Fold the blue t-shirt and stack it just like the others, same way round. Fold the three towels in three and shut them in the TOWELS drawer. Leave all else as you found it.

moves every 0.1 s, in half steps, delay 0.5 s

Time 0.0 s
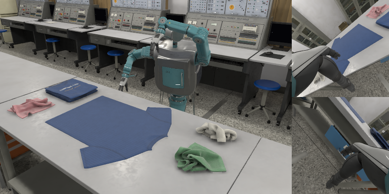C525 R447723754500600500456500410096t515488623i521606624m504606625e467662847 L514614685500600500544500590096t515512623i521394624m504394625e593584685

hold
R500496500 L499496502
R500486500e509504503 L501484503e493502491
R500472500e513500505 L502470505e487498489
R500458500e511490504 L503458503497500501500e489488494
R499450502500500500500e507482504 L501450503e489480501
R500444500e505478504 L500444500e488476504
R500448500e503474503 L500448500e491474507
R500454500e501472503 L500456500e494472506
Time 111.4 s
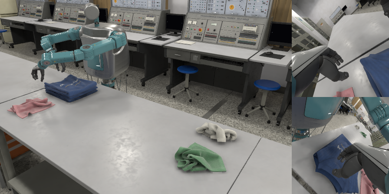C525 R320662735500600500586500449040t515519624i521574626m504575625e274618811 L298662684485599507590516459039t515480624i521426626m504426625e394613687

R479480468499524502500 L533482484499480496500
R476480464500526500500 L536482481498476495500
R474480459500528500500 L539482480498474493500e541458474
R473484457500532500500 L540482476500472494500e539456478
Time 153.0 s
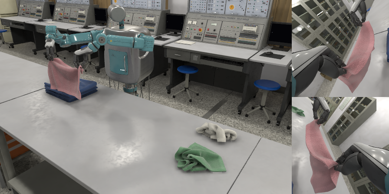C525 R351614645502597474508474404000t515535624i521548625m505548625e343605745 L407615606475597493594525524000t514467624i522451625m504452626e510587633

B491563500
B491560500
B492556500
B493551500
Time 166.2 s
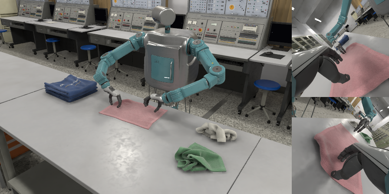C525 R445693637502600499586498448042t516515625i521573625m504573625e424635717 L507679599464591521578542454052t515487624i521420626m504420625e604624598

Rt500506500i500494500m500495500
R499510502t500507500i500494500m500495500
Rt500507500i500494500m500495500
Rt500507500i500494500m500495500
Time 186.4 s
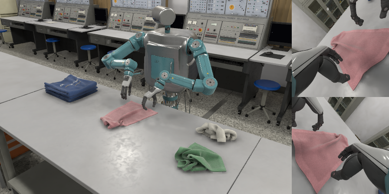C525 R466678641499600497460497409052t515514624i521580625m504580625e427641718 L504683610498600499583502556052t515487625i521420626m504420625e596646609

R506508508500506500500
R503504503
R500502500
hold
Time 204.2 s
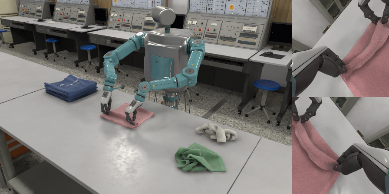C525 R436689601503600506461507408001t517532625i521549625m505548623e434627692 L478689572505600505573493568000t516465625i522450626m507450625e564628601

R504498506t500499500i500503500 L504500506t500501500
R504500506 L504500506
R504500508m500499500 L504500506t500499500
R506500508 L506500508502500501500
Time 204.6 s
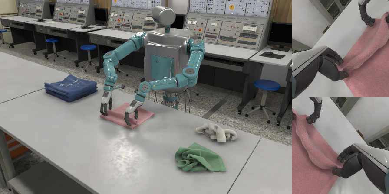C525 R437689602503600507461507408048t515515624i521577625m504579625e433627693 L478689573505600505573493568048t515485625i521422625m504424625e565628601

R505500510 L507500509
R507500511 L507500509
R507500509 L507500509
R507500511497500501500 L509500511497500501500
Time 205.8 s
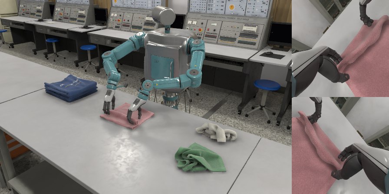C525 R441688608502600504461505408048t515515624i521578626m504578625e429628699 L483688579504600504573495568048t515485624i521421625m504422625e571629600

R531468546497500501500e481488530 L535468546499502502500
R531476546497500501500e482490528 L533476545499500502500
R529484544497500501500 L530484542499500502500
R524492540 L528492535499500502500
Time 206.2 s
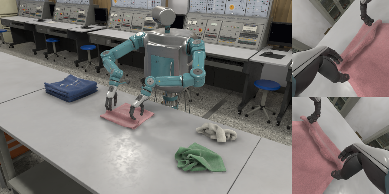C525 R445682615501600502461502408048t515515624i521578626m504578625e426627703 L488682585501600501573498568048t515485624i521421625m504422625e577627598

R522496535498500499500 L525494532497500501500
R519498530 L524498529
R518500527 L521500526500500500500
R517500525499500502500 L517500523
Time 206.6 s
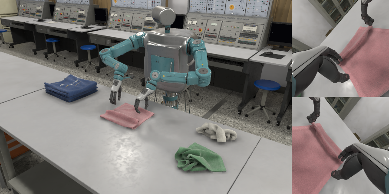C525 R451677624499600500461500408048t515515624i521578626m504578625e422625709 L494677594500600501573500568048t515485624i521421625m504422625e585627597

R516500522 L516498522499500502500
R514500520498500499500 L516498520e511496499
R512500519 L515500518
hold
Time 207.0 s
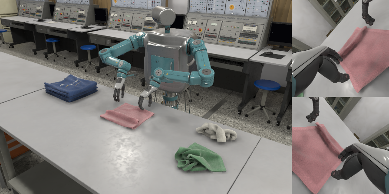C525 R455677630500600499461499408048t515515624i521578626m504578625e421626713 L499677600499600499573501568048t515485624i521421625m504422625e589628598

hold
R500500500 L500500500
hold
R500500500 L498502499
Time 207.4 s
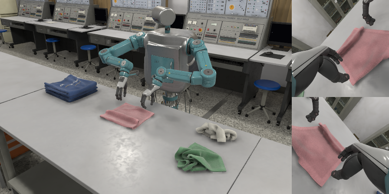C525 R458677635499600497461497408048t515515624i521578626m504578625e421628715 L502676604498600499573502568048t515485624i521421625m504422625e591628598

R497504490499502502500 L493506496
R494510481499504502500 L486512491498496499500
R492518474500506500500 L478518484498494499500
R490526469500506500500e512506479 L473526480500494500500
R490534469500506500500 L474534483500494500500
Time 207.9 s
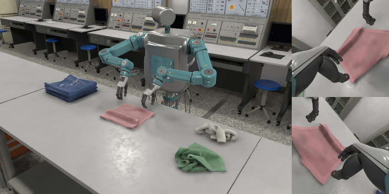C525 R459677635499600498461497408048t515515624i521578626m504578625e421628716 L502677604498600499573502568048t515485624i521421625m504422625e591628598

R493540472500508500500 L478540484497492501500
R496544482 L483542488
R498540487 L490542492
R499534491 L495534496500500500500
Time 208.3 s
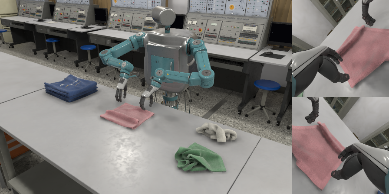C525 R457681629498600498457497410048t515515624i521578626m504578625e423629712 L498681601499600499570502571048t515485624i521421625m504422625e587630598

R499526496 L498526499
L498514499
hold
R500500500
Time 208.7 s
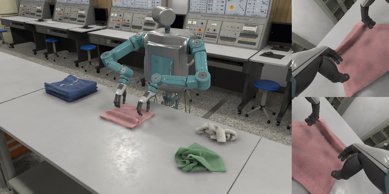C525 R456690626498600498454498411048t515515624i521578626m504578625e426633709 L494690599498600497568503573048t515485624i521421625m504422625e584634600

hold
hold
R500502500 L500502500
R500504500 L500504500
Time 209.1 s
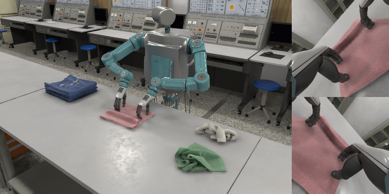C525 R456692625498600498455497411048t515515624i521578626m504578625e427635709 L494692598498600498568503573048t515485624i521421625m504422625e583636601

R500506500
R500506500 L500504500
R500506500
L500504500
Lt501500500
hold
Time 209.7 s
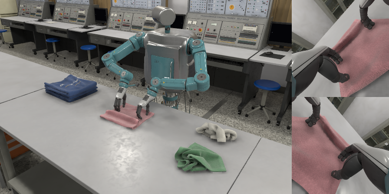C525 R456693625498600498455497411048t515515624i521578626m504578625e427635709 L494693598498600497568503573048t515485624i521421625m504422625e583636601

hold
L500504500 B496500500
B486500500
Rt501499500 B472500500
Lt501502501 B458500500
Rt501497500 B448500499
Rt501497500 Lt501503501i499501501m500500501 B444500499
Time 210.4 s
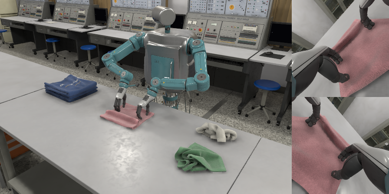C525 R456693625499600498455497411048t515515624i521578626m504578625e427635709 L494693598498600498568503573048t515485624i521421625m504422625e584636602

Rt500497500 B444499499
Rt500497500 Lt500503500 B449499500
B457500500
Rm500500499 Lt500503500i501500499m500500499 B470500500
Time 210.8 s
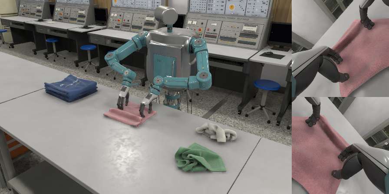C525 R466693639498600498454497411046t515517624i521579626m504578625e437635723 L504693613498600498568503573047t515483624i521421625m504421625e593636616

Rt500498501 B484500500
hold
Rm500500501
Rm500500501
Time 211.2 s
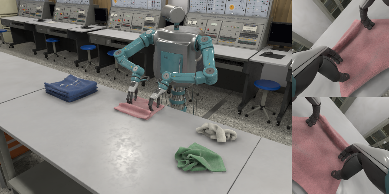C525 R479693659498600497454497411048t515515624i521578626m504578625e450635742 L517693632498600497569503573048t515485625i521422626m504421626e606636635

Lt500499500
Ri500499500 Lt500496499i500502500
Rt500506499i500496499m500499499 Lt500492499i499504500m500502500
Rt500508499i500495499m500498499 Lt501489499i499506500m500503500
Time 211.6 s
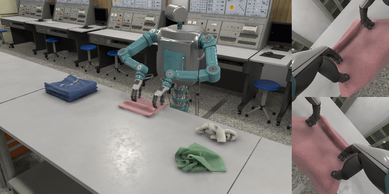C525 R481693662498600498454497411050t515514625i521578626m504578624e453635746 L520693635498600498569503573049t515486625i521422625m504422625e609636638

Rt500508499m500497500
Lt500496500i500503500m500503500
Rt500502500
R500500500i500498500m500498500 L500500500i500502500m500502500
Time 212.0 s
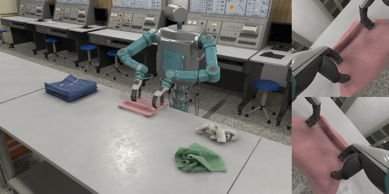C525 R481693662499600498454497411049t515513625i521577625m504578625e452635746 L519693635498600498569503573047t515485624i521424625m504422625e608636638

Ri500499500m500499500 Li500501500
Rm500499500 Lt500501500
Rm500499500 Lm500501500
hold
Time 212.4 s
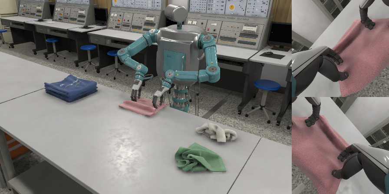C525 R481693662499600498454497411040t515519624i521574625m504575625e453635746 L519693635498600498569503573037t516478624i521428625m504425625e609636638

Rt500499500
L501502503503500499500
R500502500 L503500503505500498500
L502500505506500496500t500502500
R501502503 L504500508504500495500
L506500508504500495500
R503502503 L510500514506500496500
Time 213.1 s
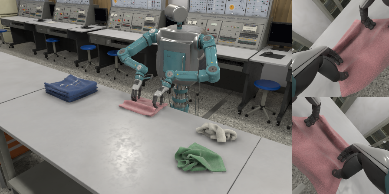C525 R481693662498600498454497411039t515519624i521573625m504573625e453635746 L520693635499600499569502573035t515478624i521428625m504427625e609636638

R503502503 L514500520
L513502517503500499500
R501502503 L507502511
L501502503501500498500
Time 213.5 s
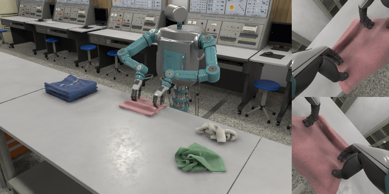C525 R481693662498600498454497411039t515519624i521573625m504573625e452635746 L520693637502600502568498573037t515480624i521428625m504427625e608636637

hold
R498502499 L494502492
R497502497 L489500483
R495502496 L486500478t500500501
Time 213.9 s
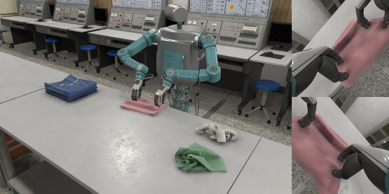C525 R482693663498600498454497411039t515519624i521573625m504573625e453635746 L523693640503600504568495573037t515480624i521428625m504427625e609636638

R496500494 L486502480m500499501
L489502483
L490500486m500500501
R499502497 L492500487t500499499
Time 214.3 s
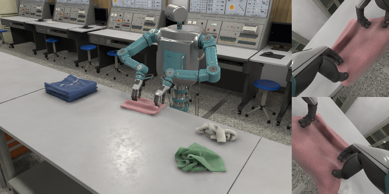C525 R482693662499600498454497411039t515519624i521573625m504573625e453635746 L521693638504600504568495573037t515480624i521429625m504428625e608636638

R497502497 L493502489
L494502494t500499500
L497502497
hold
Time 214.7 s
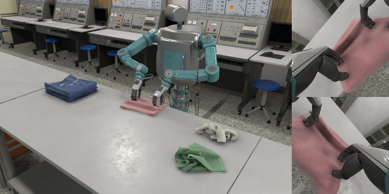C525 R481693662498600498454497411040t515518624i521573625m504573625e453635746 L519693635504600504568495573036t515480625i521429625m504428625e607635637

hold
hold
hold
hold
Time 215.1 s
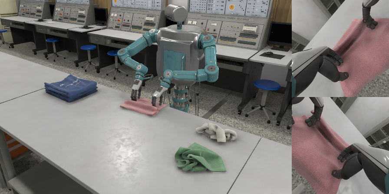C525 R481693662498600498454497411040t515518624i521573625m504573625e453635746 L518693634504600504568495573035t515479624i521429625m504429625e606635637

hold
hold
hold
L499504497
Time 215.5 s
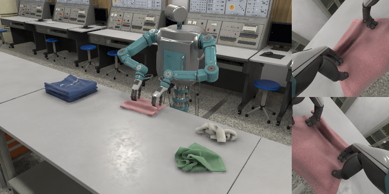C525 R481693662498600498454497411040t515518624i521573625m504573625e453635746 L518693634504600504568495573035t515479624i521429625m504429625e606635637

L496506494
L493506489
L490504486i500500501
L491504484t500499500m500499501
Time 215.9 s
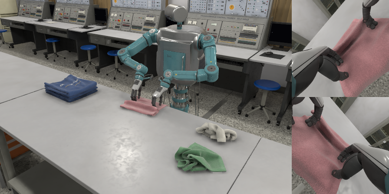C525 R481693662498600498454497411040t515518624i521573625m504573625e453635746 L518693634504600504568495573035t515479624i521429625m504429625e606635637

L492504487
hold
Lt500498500i500499500m499500500
hold
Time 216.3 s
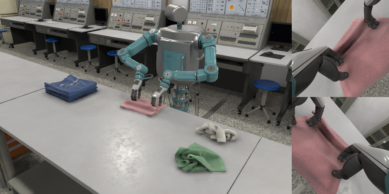C525 R481693662498600498454497411040t515518624i521573625m504573625e453635746 L517693631504600504568495573034t515479624i521431625m504430625e605635637

hold
R500498500t500502500i500499500 L500502500m500499500
R500494500t500504500i500498500m500499500 L500498500500500500500t500501500i500497501m500498501
R500492500498500499500t500504500 L500494500499500502500t500503500i500495501m500496501e501492496
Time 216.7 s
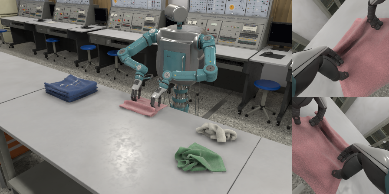C525 R481693662498600498454497411040t515518624i521573625m504573625e453635746 L516693630503600503568495573031t515478624i521432625m504430625e604635637

R500490500t500500501i500503500m500501500 L500492500t500504500i500494500m500495500
R500488500t500498500i500503500 L500488500497500503500i501495500m500496500
R500488500497500501500i500503501 L500490500
Rt500499500m500501500 Li500499500
L500498500
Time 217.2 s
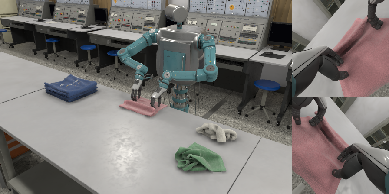C525 R481692662499600497454497411036t515521624i521571625m504572625e452635746 L516692630503600503568496573033t515478625i521430626m504429625e604634637

hold
R500500500
hold
hold
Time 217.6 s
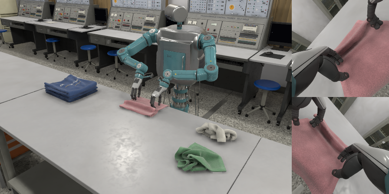C525 R481690662498600496454496411040t515519624i521575626m504574625e452634746 L516691630502600502569498573040t515481624i521426626m504425625e605634637

hold
hold
hold
hold
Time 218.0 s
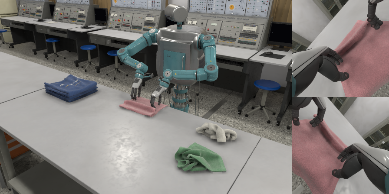C525 R481690662498600496454496411040t515519624i521574626m504574625e452634746 L516690630502600502569498573040t515481624i521426625m504425625e605634637

hold
hold
hold
hold
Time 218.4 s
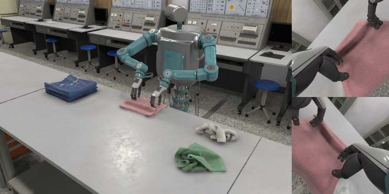C525 R481690662498600496454496411040t515519624i521574626m504574625e452634746 L516690630502600502569498573040t515481624i521426625m504425625e605634637

hold
hold
hold
hold
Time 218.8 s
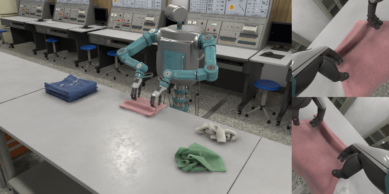C525 R481690662498600496454496411040t515519624i521574626m504574625e452634746 L516690630502600502569498573040t515481624i521426625m504425625e605634637

R501494503497500501500 L501494503497500503500
R502488505495500502500 L505486504494500506500
R502484505492500504500 L508482507494500506500
R504482508492500506500 L507480509491500507500
R504482512490500505500 L511482512490500509500
